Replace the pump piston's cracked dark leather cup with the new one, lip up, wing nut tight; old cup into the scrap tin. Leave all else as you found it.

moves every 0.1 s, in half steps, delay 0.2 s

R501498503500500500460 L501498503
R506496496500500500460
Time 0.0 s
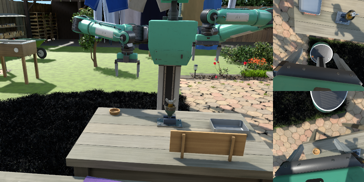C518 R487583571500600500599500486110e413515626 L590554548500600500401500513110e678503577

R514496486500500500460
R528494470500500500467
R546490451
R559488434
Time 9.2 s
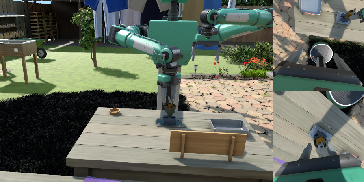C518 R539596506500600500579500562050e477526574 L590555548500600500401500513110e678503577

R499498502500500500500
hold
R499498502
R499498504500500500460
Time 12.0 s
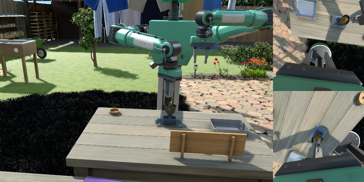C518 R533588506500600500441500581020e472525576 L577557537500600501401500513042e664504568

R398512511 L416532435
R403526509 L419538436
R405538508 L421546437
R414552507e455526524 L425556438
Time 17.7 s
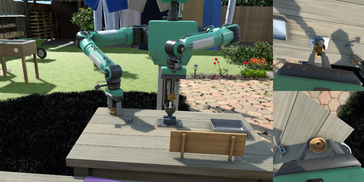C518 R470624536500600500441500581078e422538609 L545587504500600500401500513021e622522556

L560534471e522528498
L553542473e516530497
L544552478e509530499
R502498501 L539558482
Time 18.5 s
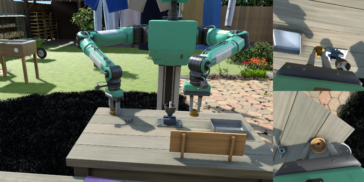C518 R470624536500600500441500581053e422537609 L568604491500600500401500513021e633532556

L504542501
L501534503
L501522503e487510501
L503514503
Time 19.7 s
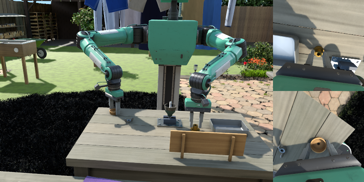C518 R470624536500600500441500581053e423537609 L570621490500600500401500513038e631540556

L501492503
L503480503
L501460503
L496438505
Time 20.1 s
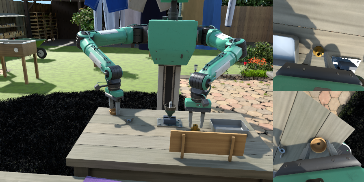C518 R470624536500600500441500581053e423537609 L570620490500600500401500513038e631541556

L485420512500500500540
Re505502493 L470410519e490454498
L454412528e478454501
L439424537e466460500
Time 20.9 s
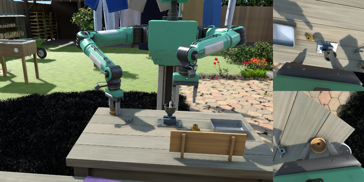C518 R470624536500600500441500581053e422538609 L551591500500600500401500513078e625524556

L466536524
L487546512
L499544504
L503534503e491516501
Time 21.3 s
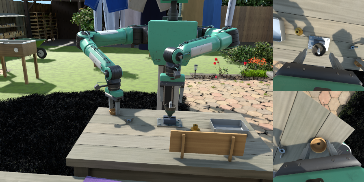C518 R470624536500600500441500581053e423538609 L542597505501600500401501513078e619527556

L504520501
L504510501
hold
hold
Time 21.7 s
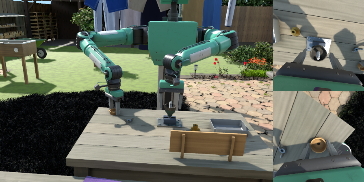C518 R470624536500600500441500581053e422538609 L542604505500600500401500513078e618530556

L502498501499500502469
hold
L503498503500500500500
L503498503
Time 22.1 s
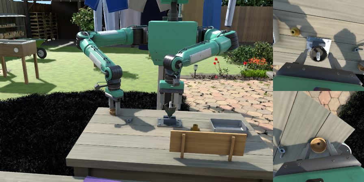C518 R470624536500600500441500581053e422538609 L542604505500600500401500513057e619531556

hold
hold
R501486503 L501486503
R504468501 L502470501
R511442498 L504452501
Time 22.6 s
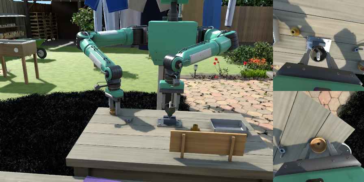C518 R470624536500600500441500581053e422538609 L542604505500600500401500513053e619531556

R522420493 L503444503
R540410485e519464477 L503450503
R560412477e534464461 L509460499
R575420470e547468449 L544472491
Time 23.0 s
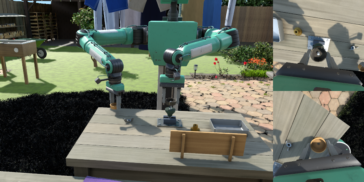C518 R472614535500600500441500581053e422534609 L542595505500600500401500513053e620527556

R585434466e554472446 L580480481
R592446464 L593486479
R596454461 L585492483e554494503
R597464462 L579496482
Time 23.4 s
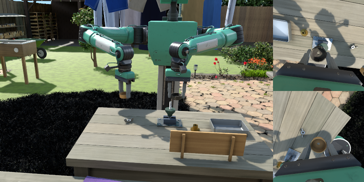C518 R487597529500600500441500581053e431526600 L550589503500600500401500513053e627523556

R600474460 L577500482
R603482459e592494442 L577506482
R603488457 L577508482
R603492457 L576512484e541506509
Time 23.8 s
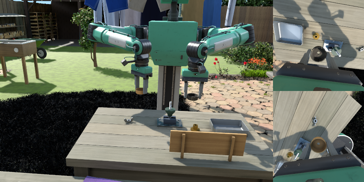C518 R511589519500600500441500581053e451523585 L570589498500600500401500513053e643523558

R601500458 L576516484
R585508466 L575520483
R565514475 L570526483
R540514485 L565532486
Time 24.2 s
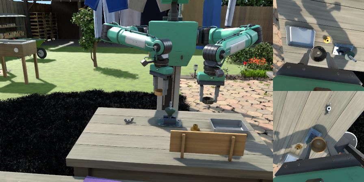C518 R533588509500600501441499581053e472525576 L587592494500600500401500513053e653524560

R519516494 L561536486
R505512498e517506495 L551544489e515524506
R500508500 L539546493e504522500
L525540496
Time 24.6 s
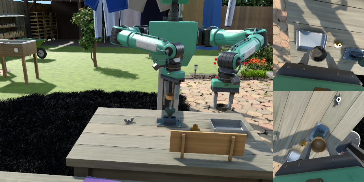C518 R540592506500600500441500581053e478527574 L599599491500600500401500513053e659528561

L513532499
R497498503 L504522500
L501516503
hold
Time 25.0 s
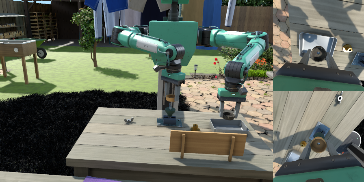C518 R541593505500600500441500581053e479527574 L606609489500600500401500513053e661533562

R499498504
hold
hold
hold
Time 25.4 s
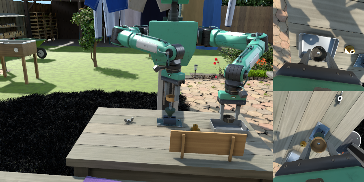C518 R541593505500600500441500581053e479527574 L606610489500600500401500513053e661534562

hold
R497498503 L497498503
L495496502
R497498503
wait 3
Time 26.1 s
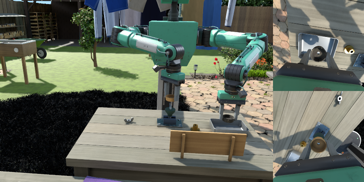C518 R540593505500600500441500581053e478527574 L606610489500600500401500513053e660533562

L504506501
L507518498
L506532500
L501540503
L499538504
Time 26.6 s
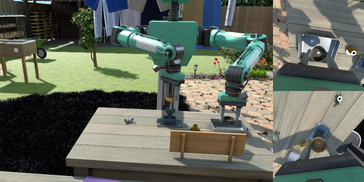C518 R540593505500600500441500581053e478527574 L607614488500600500401500513053e660536562

L499526502
L499518504
L499510504e487504495
L499504502
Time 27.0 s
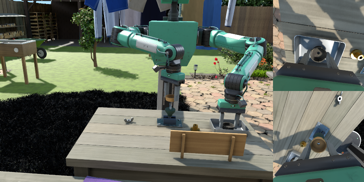C518 R540593505500600500441500581053e478527574 L607621488500600500401500513053e659539562

L499502502500500500514
hold
L499498502
hold
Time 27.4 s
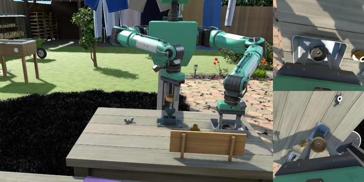C518 R540593505500600500441500581053e478527574 L607623488500600500401500513067e658539561

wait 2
R499500504
R499502504
R497504503
R497506503
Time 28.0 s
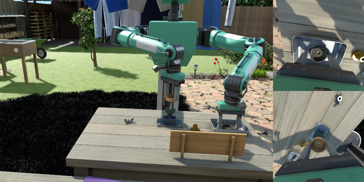C518 R540593506500600500441500581053e478527574 L607623488500600500401500513067e658540561

R499508504
R499510504
R499510504
R499508502
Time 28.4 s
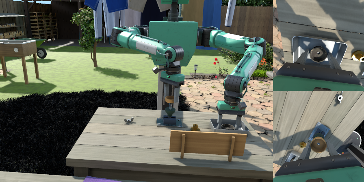C518 R540595506500600500441500581053e478528574 L607623488500600500401500513067e658540561

R499508502
R499508502
R499510502
R499508502
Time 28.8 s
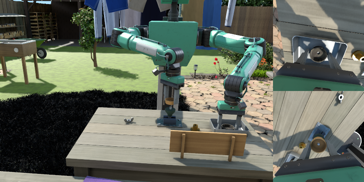C518 R540597506500600500441500581053e478529574 L607623488500600500401500513067e658540561

R499508504
R499508504
R499508502
R499508502
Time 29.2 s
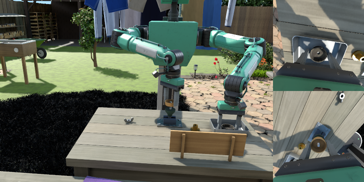C518 R540600506500600500441500581053e478531574 L607623488500600500401500513067e658540561

R499508502
R499510502
R499510502
R499508502
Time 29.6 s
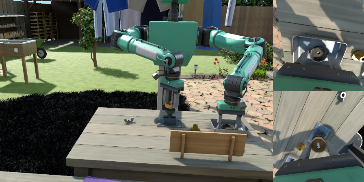C518 R540602506500600500441500581053e478532574 L607623488500600500401500513067e658540561

R499508502
R499508502
R499506502
hold
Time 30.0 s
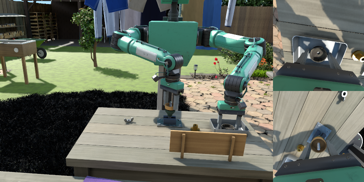C518 R540604506500600500441500581053e479534574 L607623488500600500401500513067e658540561

hold
R499498502498500499515 L499486502
L499470504
R499498504500500500500 L495454502
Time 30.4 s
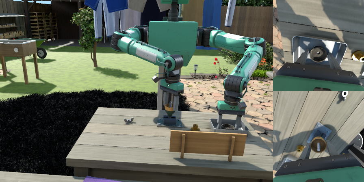C518 R540605506500600500441500581067e479534574 L607622488500600500401500513067e658539561

R499496504 L486446503
R499484504e509492499 L454444504
R497470503e504482500 L421450507500500500475
R497452503 L399468507
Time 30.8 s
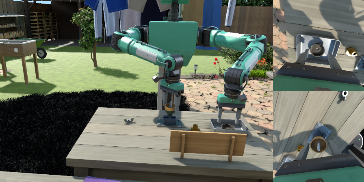C518 R540604506500600500441500581068e479533574 L603611488500600500401500513067e658534561

R490442503 L391484506e414502479
R466444505 L395498506e411504482
R433460507500500500474 L405510508e416514486
R405478509500502500500 L429518508
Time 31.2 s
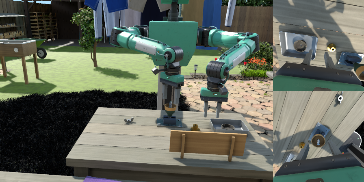C518 R537593506500600500441500581068e475527575 L581607489500600500401500513042e642533557

R392494509 L454518504
R390508510500502500500e430502527 L480518503
R394520510500502500500 L494516504
R398534509500504500500
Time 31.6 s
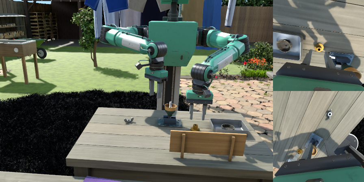C518 R516592507500600500442500582042e459526581 L570612490500600500401500513042e633536556

R403550509 L499500502
R421564507500502500500e465532519
R440570506
R464560504499502502500
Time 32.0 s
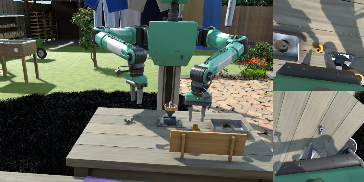C518 R497600509500600500444501583042e449529586 L569613490500600500401500513042e633537556

R483546505
R495528502500502500500
R499518502
hold
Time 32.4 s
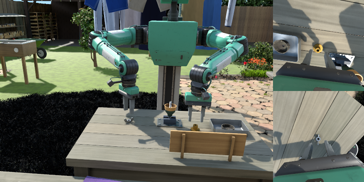C518 R490612509500600500445500583042e445535588 L569613490500600500401500513042e632537556

hold
R501496503
R501498503
hold
hold
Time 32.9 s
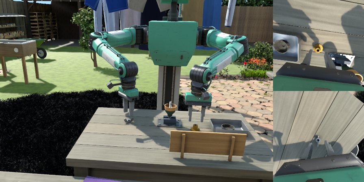C518 R490614509500600500445500584042e445537588 L569613490500600500401500513042e632537556

R504498501 L503498503
L505498504
L504498501
hold
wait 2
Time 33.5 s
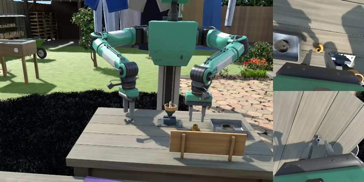C518 R490614509500600500445500584042e445537588 L570613490500600500401500513042e633537556

R503508503 L501508503
R503520503 L501516503
R501532503 L501524503
R501536503 L501526503
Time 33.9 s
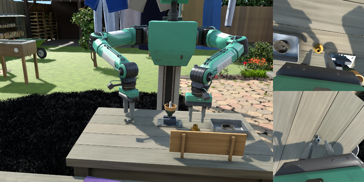C518 R490616509500600500445500584042e445537588 L570614490500600500401500513042e633537556

R501532503 L501522503
R502520501e514512490 L501512503
R501512503e511504493 L502508505
R499506502 L502506505
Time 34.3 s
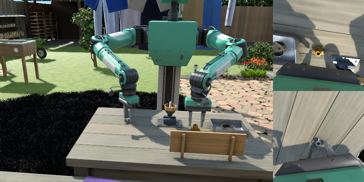C518 R490623509500600500445500584042e447542587 L570619489500600500401500513042e632541556

hold
R501500503
R501498503500500500460 L500498500500500500460
R501498503500500500460 L501498503500500500460
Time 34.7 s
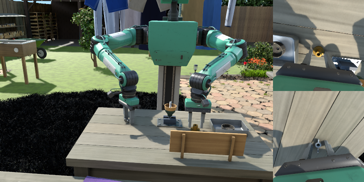C518 R490625509500600500445500584042e447542587 L570621490500600500401500513042e632541556

R501498503500500500472 L501498503500500500465
hold
hold
hold
